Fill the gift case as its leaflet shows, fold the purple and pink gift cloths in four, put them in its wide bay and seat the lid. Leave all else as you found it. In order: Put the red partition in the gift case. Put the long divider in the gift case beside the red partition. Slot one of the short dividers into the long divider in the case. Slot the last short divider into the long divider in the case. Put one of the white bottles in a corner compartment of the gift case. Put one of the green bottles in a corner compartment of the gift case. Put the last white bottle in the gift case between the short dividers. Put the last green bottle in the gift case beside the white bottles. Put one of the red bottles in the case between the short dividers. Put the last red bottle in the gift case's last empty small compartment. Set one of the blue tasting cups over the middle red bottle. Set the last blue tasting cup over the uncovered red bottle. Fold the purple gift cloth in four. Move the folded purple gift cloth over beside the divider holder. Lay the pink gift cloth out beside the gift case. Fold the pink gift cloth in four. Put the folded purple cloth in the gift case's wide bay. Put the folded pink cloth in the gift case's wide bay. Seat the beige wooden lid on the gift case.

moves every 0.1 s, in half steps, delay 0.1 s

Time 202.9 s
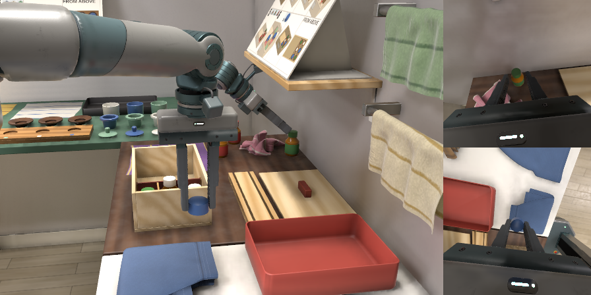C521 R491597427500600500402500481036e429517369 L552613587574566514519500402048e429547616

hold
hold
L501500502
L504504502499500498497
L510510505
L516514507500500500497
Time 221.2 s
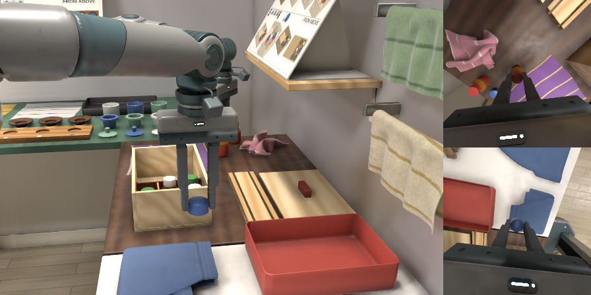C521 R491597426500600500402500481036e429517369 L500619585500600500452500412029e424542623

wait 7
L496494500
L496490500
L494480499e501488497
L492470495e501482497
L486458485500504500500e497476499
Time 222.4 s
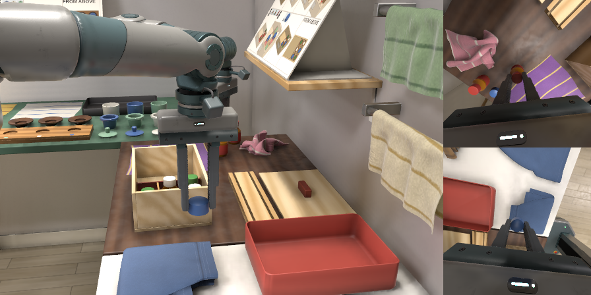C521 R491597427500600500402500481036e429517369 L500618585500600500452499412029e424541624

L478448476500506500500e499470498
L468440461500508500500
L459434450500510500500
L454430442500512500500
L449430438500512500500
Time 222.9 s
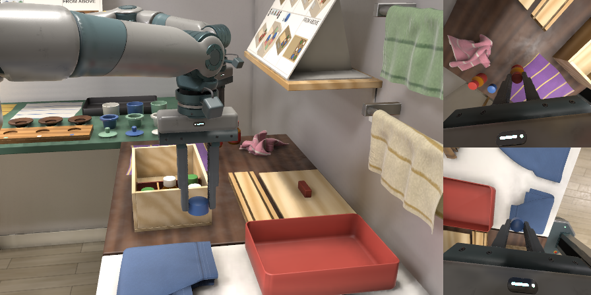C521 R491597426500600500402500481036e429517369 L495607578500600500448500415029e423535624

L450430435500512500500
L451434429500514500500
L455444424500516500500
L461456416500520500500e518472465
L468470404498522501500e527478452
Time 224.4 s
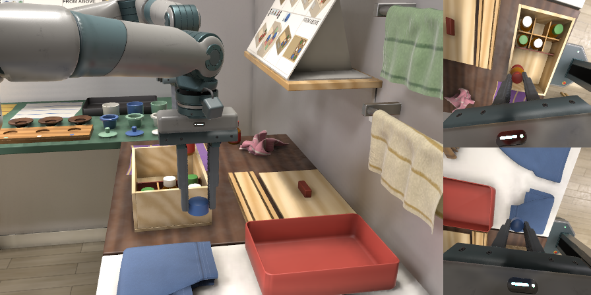C521 R491597426500600500402500481036e429517369 L477592519500600500413501450029e436523595

L481496380498532501500e523502398
L482496381498532501500
L480498382499530498500
L482500389499528498500
L484502399499524498500
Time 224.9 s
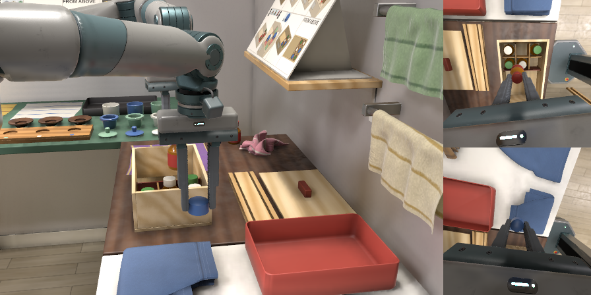C521 R491597426500600500402500481036e429517369 L474592495500600500405500470029e440524575

L485504417499518498500
L488506436499512498500
L493504459
L495504477500504500500
L498500489
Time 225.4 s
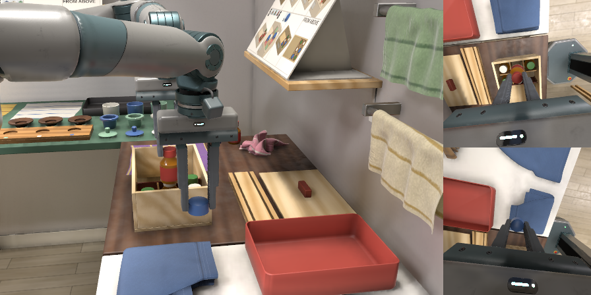C521 R491597426500600500402500481036e430516369 L472593480500600500402500480029e441525561

hold
hold
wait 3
L497500502
L499502503
L499508503
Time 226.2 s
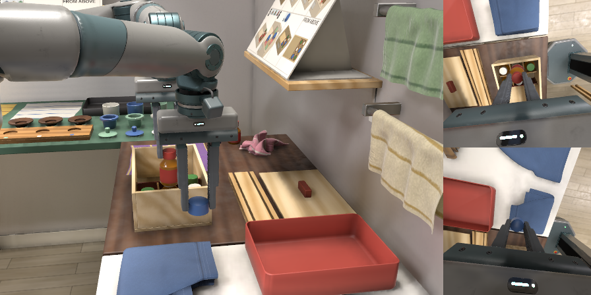C521 R491597426500600500402500481036e429516369 L472594479500600500402500481029e441526559

L499510503
L498512501
L497512502
L497512502
L497514502e501506497
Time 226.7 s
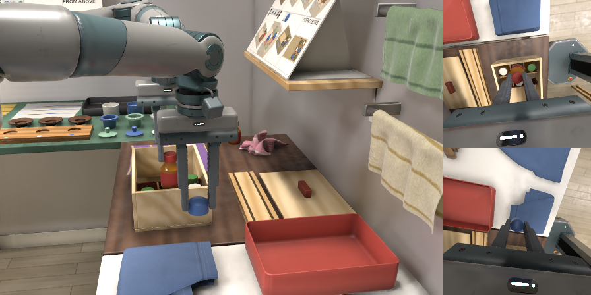C521 R491597426500600500402500481036e429516369 L472596479500600500402500481029e442527559

L497514502
L498514501
L497512499
L498512501
L497512502
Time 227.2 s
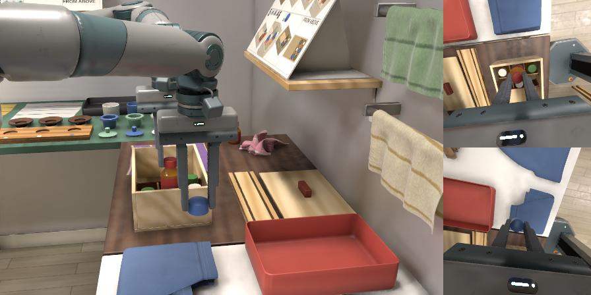C521 R491597426500600500402500481036e429516369 L472599479500600500402500481029e442529559

L497512502
L497512502
L498512501
L498514501
L498514501
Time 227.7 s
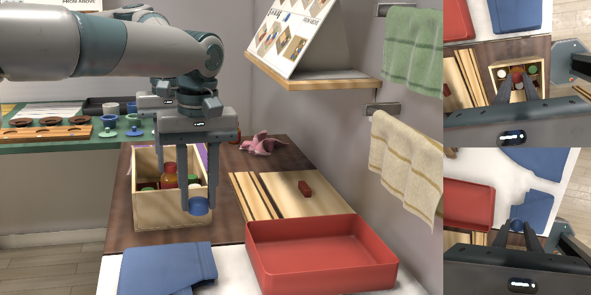C521 R491597426500600500402500481036e429516369 L472602479500600500402500481029e442530559

L497514502
L497512502
L497512502
L498512501
L498512501
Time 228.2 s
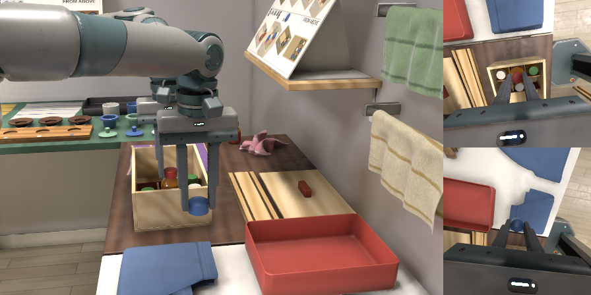C521 R491597426500600500402500481036e429516369 L472606479500600500402500481029e442532559

L498512501
L497512502
L497514502
L497514502
L498514501
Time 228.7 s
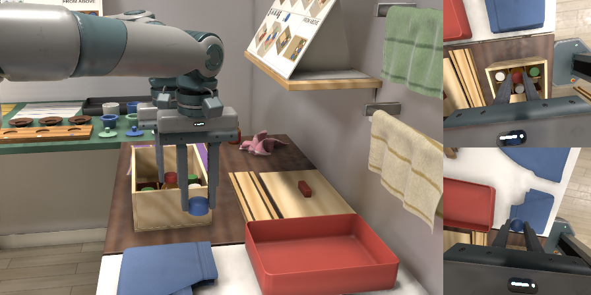C521 R491597426500600500402500481036e429516369 L472609479500600500402500481029e442534559

L498512501
L498512501
L497512502499500498500
L497512502
L497512502
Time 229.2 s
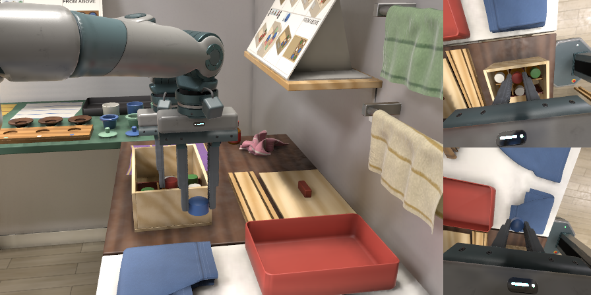C521 R491597426500600500402500481036e429516369 L472612479500600500402500481029e443536559

L498512501
L498514501
L498514501
L498514501e500504493
L497512502e500506496
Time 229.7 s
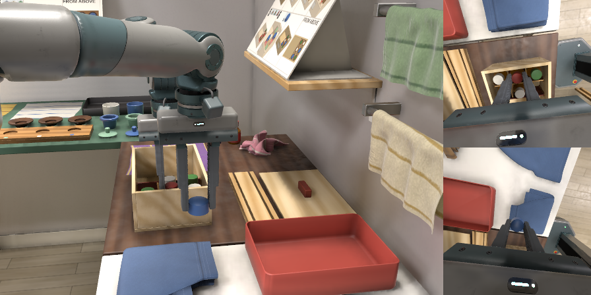C521 R491597426500600500402500481036e429516369 L472615479500600500402500481029e443539559

L497510502e500504496
L497510502
hold
L498498501
R498500501
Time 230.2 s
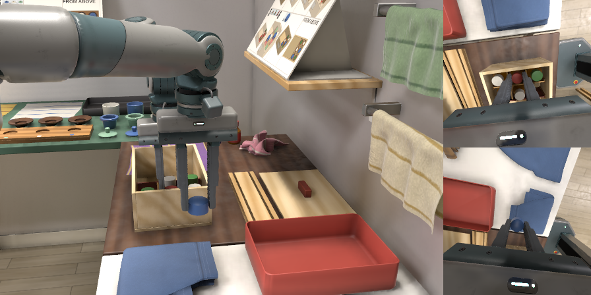C521 R491597426500600500402500481036e429517369 L472617479501600500402501481029e443539559

hold
hold
hold
hold
hold
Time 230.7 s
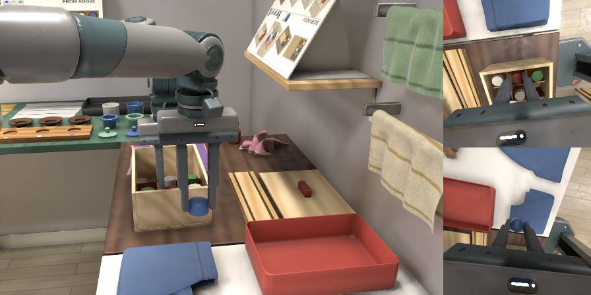C521 R491597426500600500402500481036e429517369 L472617479501600500402500481029e443539559

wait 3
L498496501500500500510
L498492501500500500504
L498482501
L497468502500500500503
L497458502
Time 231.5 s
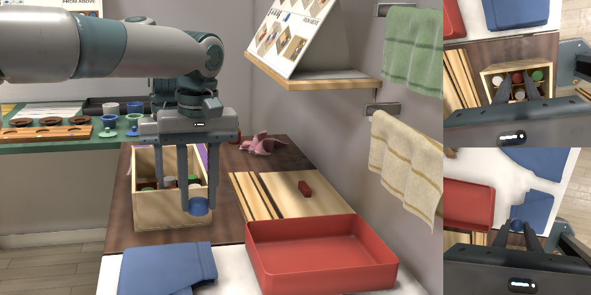C521 R491597426500600500402500481036e429517369 L472616479500600500402500481033e443538559

L497450502
L498452501
L498462501
L498474501
hold
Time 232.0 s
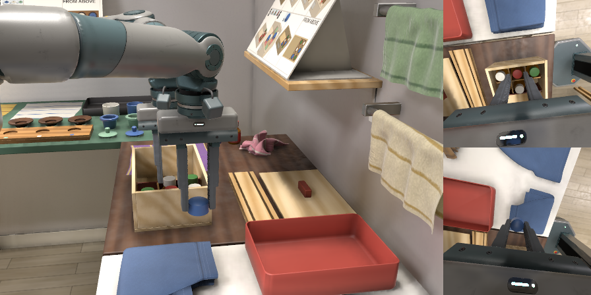C521 R491597426500600500402500481036e429517369 L472608479500600500402500480036e442534559

L497492502
hold
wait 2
L500498512500496500500
L502498525499492498500
L505498549499482498500
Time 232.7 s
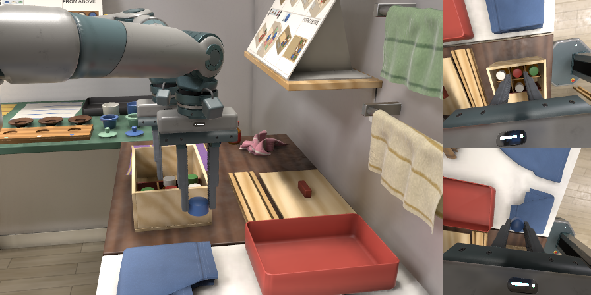C521 R491597426500600500402500481036e429517369 L472606480500600500402500480036e442533559

L510498572498474497503
L514496597496466498500e497496585
L518496611496462498500e490490601
L519496620496458498500
L518496623498458497500
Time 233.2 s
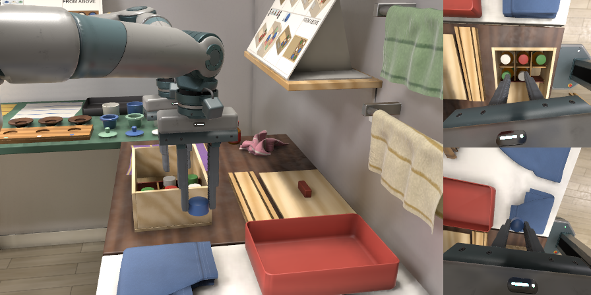C521 R491597426500600500402500481036e429517369 L475606493502600499407501464039e442532573

L518498626499456498500
L518496626499456498503
L518496626499456498500
L520496625498456497500e467496594
L518496623498456497500
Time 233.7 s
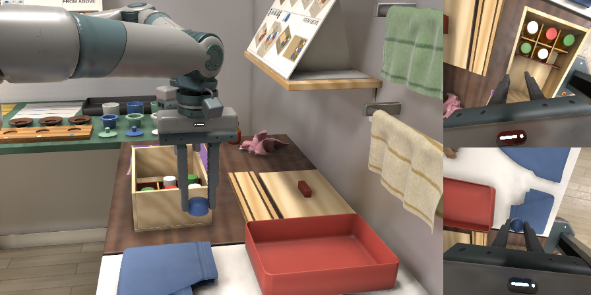C521 R491597426500600500402500481036e429517369 L480606518504600498422502438042e437531595

L520496625498456497500
L518496626498456497500
L519498628498456497503
L519498628498456497500e458504576
L518498626498458497500e456502573
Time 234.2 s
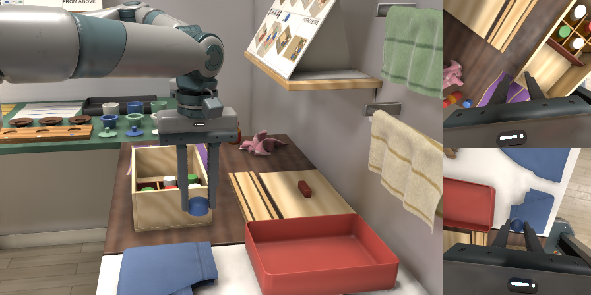C521 R491597426500600500402500481036e429517369 L484606542507600498444502417045e429531613

L520496625498458497500e458498564
L520496625498456497500
L520496625498456497500
L518498626498456497503
L518498626498456497500
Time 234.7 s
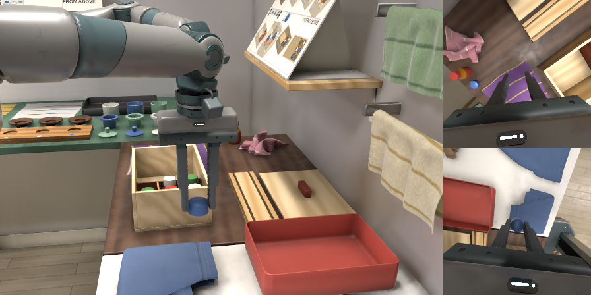C521 R491597426500600500402500481036e429517369 L489605567510600499471501404045e421531627

L520498625498458497500
L521498619498460497500e470506535
L525502612499464498500e475508528
L530506597499470498500e489504512
L536512584501476497500e499514503
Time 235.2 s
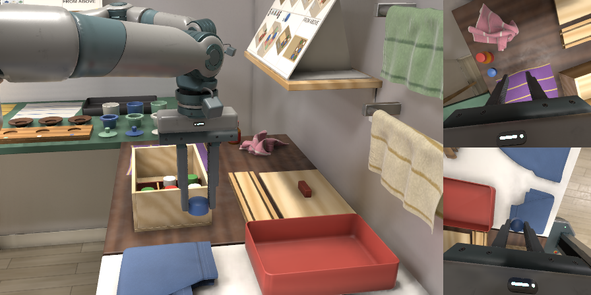C521 R491597427500600500402500481036e429517369 L493605591512599500499500400048e413533636

L540516572501482497500e506514494
L543516565501486497500
L544520562501488497500
L545520559501488497500
L541518554501488497500
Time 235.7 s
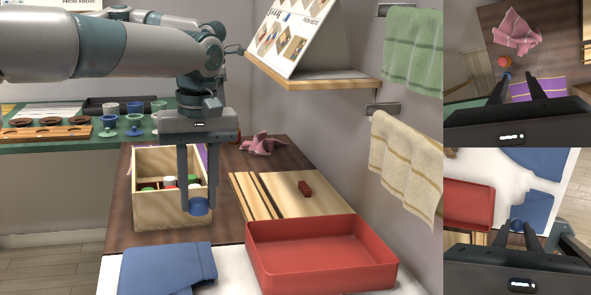C521 R491597427500600500402500481036e429517369 L502609606512599501513499401048e413535636

L536514550501490497500
L527510540502492499500
L519508526502494499500
L510504515
hold
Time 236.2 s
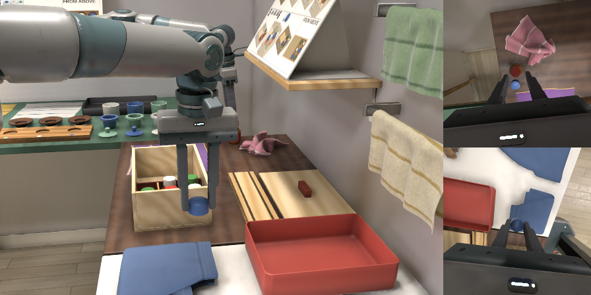C521 R491597427500600500402500481036e429517369 L509612615513599502519499402048e417538633

hold
hold
L498502501
L498506501502500499497
L501516502
L503522501
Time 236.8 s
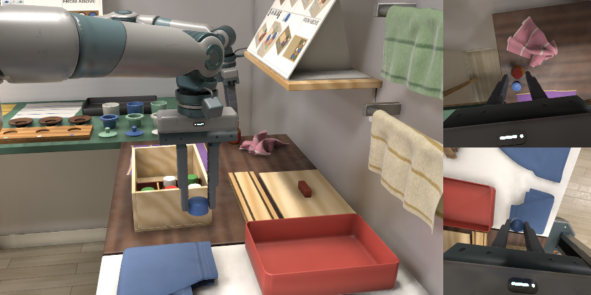C521 R491597427500600500402500481036e429517369 L510613616513599502520500402045e417539632

L504528502499500498497
L503526501499500498496
L503522501
L501512502
L500506500
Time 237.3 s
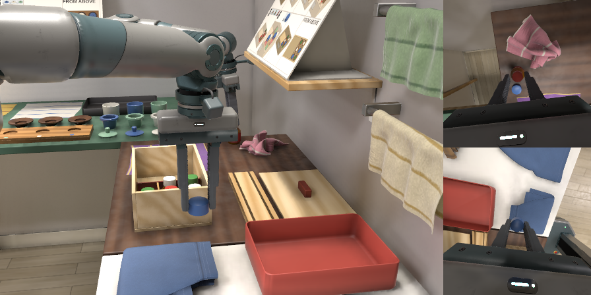C521 R491597427500600500402500481036e429517369 L511618616514599503520500402041e418542632

hold
hold
L498498501502500499493
hold
L497498502500500500495
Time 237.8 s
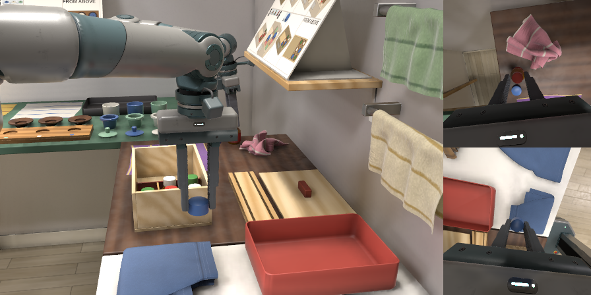C521 R491597427500600500402500481036e429517369 L511619616514599503520500402034e418542632

L496498500500500500500
L496498500500500500493
hold
hold
L498498501
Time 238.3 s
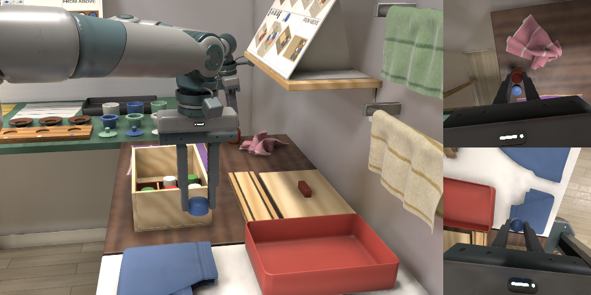C521 R491597427500600500402500481036e429517369 L511619616514599503520500402029e418542632

hold
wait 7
L497494499
L497488499
L497476499
L496464500e504480495
